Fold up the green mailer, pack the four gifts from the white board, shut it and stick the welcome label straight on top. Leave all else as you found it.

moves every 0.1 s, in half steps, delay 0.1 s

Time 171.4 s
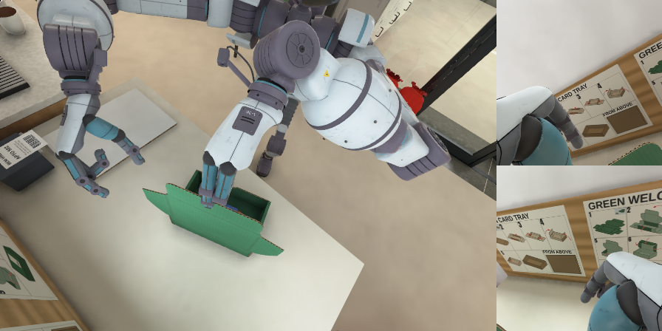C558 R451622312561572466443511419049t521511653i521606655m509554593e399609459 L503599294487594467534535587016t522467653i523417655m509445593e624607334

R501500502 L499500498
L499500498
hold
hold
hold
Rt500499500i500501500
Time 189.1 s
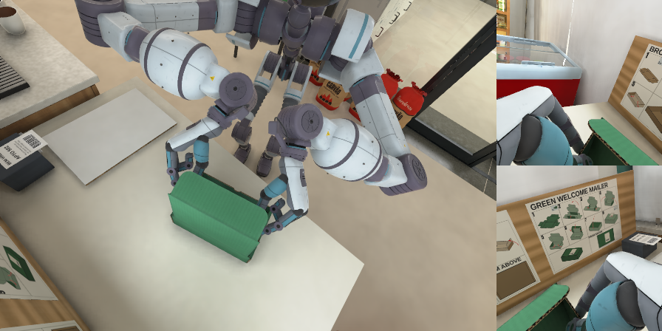C558 R486636315506570429400500492000t526547653i523577656m509556579e418605420 L531637293443571459441500581000t526455653i524425656m509445579e650647342

R464500517502450499500t496485499i500506497m500499509e430512614 L535498484500550500500t495513499i499492498m500501505
R458494523502446499500t497486500i499511498m500499506e431514627 L544492483500554500500t497513500i499487498m500500510
R461478532499458498500t498489500i498513498m500499509e446508616 L548478490501542502500t498511500i498485498
R467458543t499491500i498513499m500500507e463496590 L555458502499522503500t499510501i498485499m500500506
R473446544498486501500t500492500i499507501e474488574 L553448508496514500500i499493501m500500504
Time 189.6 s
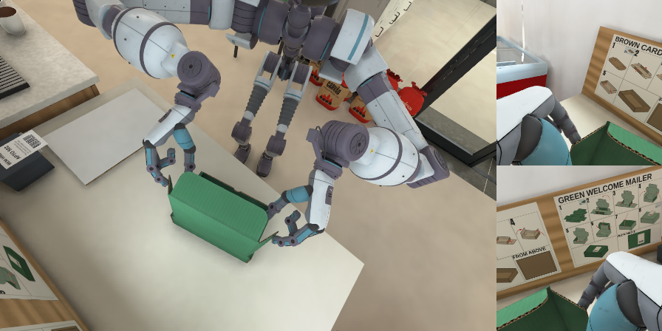C558 R477632322530571436409500458024t522528653i522592653m509554590e403606447 L542633291432571481473500596026t521472653i522407653m509446590e673644351

R473452537498480508500i500502502e478490569 L546454503492518495500t500505500i500500502
R471466517498470515500t500497500 L531466489488530491500
R474484495498460520500 L511484475484540489500
R475498478498454524500i500499500 L497500467480546486500e522492513
R478506471497452525500 L491506466478548487500e511494507
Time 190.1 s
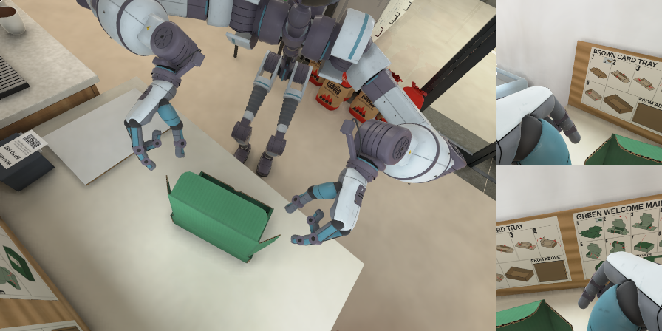C558 R472625326535574443423489437031t522523653i522594655m509554592e400606459 L548625290434575490497511599031t521477653i522407655m509446593e681640356

R481506472497452525500 L491506466478548487500e503496501
R481508472497452525500 L492506467478548487500
R481506472495452524500 L489506467478548487500
R482506469495450524500e500494500 L488506468478548487500e488502491
R482506469495450524500e504488491 L488508468478548487500e467502480
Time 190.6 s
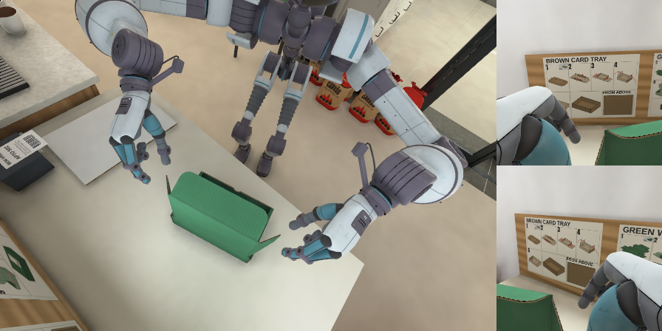C558 R466627318538583459466472410031t522523653i522593655m509554592e398607464 L546628281444583502546528584031t521477653i522407655m509446593e679639354

R483506471497452525500 L488506468477548486500
R483506471497454525500 L486508469477548486500
R483506471497452525500 L488506468478548487500
R484506470495452524500 L489506469478548487500
R484506470495452524500 L489506469477548486500
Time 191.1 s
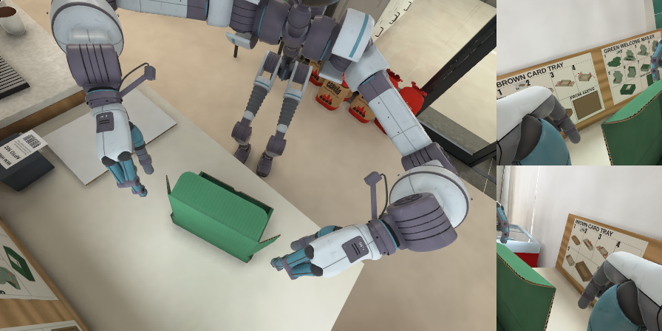C558 R462629312532590472514466407031t522523653i522593655m509554592e400607456 L544629273457590507580534550031t521477653i522407655m509446593e665640346

R489504478498462520500 L489504478483538487500
R494502490499480510500 L496502489491518493500
hold
hold
hold
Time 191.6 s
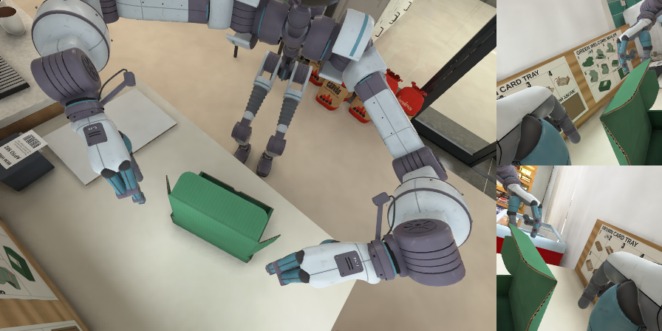C558 R460629309529593476533467412031t522523653i522593655m509554592e402609450 L543630270463593506589533532031t521477653i522407655m509446593e658639343

hold
L497502499
R499502498 L497502499
R499502498 L497502499
L499502498
